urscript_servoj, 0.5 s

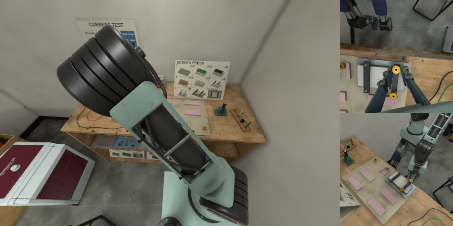R joints -70 39 -42 115 40 41 163, 388 261 73, 1 0 -100, -34 94 0, 25. Torso joints 361. Base. Camera -3 138 691, 63 3 -78, 4 -100 0
servoj([-1.2220, 0.6851, -0.7305, 1.9998, 0.6941, 0.7144, 2.8516])
rq_move(210)
set_torso([0.361])
set_base([0.000, 0.000, 0.0000])

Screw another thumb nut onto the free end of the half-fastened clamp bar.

servoj([-1.2197, 0.6860, -0.7301, 1.9988, 0.6952, 0.7152, 2.8553])
rq_move(220)
set_base([0.000, 0.000, 0.0001])
